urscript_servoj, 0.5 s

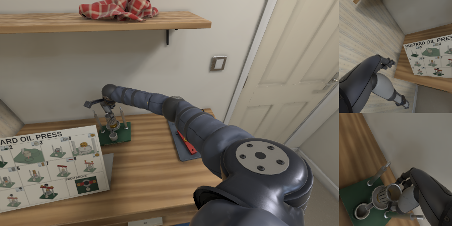R joints 70 27 -67 51 50 -55 30, 759 -261 139, 0 0 -100, 100 -7 0, 31, tips 15 15 124, 15 76 125, 6 45 63, -10 42 56, -22 42 51. L joints 89 51 -56 105 68 -98 45, 557 253 428, 0 0 -100, -100 0 0, 96, tips 15 12 123, 21 -106 124, 4 -106 125, -13 -107 122, -28 -104 102. Torso joints 799. Base. Head -47 41. Camera 108 -62 668, 51 -55 -66, -73 -68 0
servoj([1.2138, 0.4700, -1.1712, 0.8828, 0.8732, -0.9644, 0.5290]) # right
rq_move(174) # right
set_thumb([0.015, 0.015, 0.124]) # right
set_index([0.015, 0.076, 0.125]) # right
set_middle([0.006, 0.045, 0.063]) # right
set_ring([-0.010, 0.042, 0.056]) # right
set_little([-0.022, 0.042, 0.051]) # right
servoj([1.5460, 0.8962, -0.9691, 1.8321, 1.1943, -1.7128, 0.7850]) # left
rq_move(0) # left
set_thumb([0.015, 0.012, 0.123]) # left
set_index([0.021, -0.106, 0.124]) # left
set_middle([0.004, -0.106, 0.125]) # left
set_ring([-0.013, -0.107, 0.122]) # left
set_little([-0.028, -0.104, 0.102]) # left
set_torso([0.799])
set_base([0.000, 0.000, 0.0000])
set_head([-0.8211, 0.7160])

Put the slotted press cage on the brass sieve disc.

servoj([1.2047, 0.4638, -1.1707, 0.8719, 0.8684, -0.9521, 0.5284]) # right
rq_move(214) # right
set_thumb([0.016, 0.031, 0.122]) # right
set_index([0.016, 0.061, 0.123]) # right
set_middle([0.006, 0.044, 0.063]) # right
set_ring([-0.011, 0.042, 0.057]) # right
servoj([1.5457, 0.8975, -0.9685, 1.8335, 1.1949, -1.7128, 0.7852]) # left
set_base([0.000, 0.000, 0.0001])
set_head([-0.8187, 0.7154])
